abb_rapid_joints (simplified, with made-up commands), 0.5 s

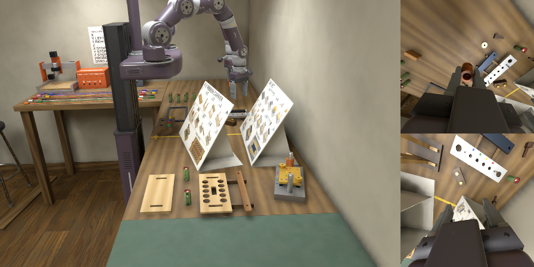R joints -30 50 24 80 0 27 -99, 440 31 1032, 0 0 -100, 78 63 0, 72. L joints 19 39 32 89 2 21 5, 431 314 1048, 0 -1 -100, 43 -90 1, 29. Torso joints 945. Base. Camera 230 -1561 1488, 0 92 -39, 100 -1 -3
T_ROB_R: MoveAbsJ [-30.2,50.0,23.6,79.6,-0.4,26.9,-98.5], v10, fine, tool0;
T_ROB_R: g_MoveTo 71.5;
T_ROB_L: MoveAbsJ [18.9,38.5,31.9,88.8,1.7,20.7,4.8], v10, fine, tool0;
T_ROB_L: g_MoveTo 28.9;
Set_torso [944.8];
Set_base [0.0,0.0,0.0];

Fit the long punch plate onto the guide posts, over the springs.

T_ROB_R: MoveAbsJ [-39.3,68.5,17.5,60.9,0.3,33.0,-132.6], v300, fine, tool0;
T_ROB_L: MoveAbsJ [31.8,40.2,31.6,87.0,0.0,21.1,-6.4], v200, fine, tool0;
T_ROB_L: g_MoveTo 18.2;
Set_base [0.0,0.1,0.0];
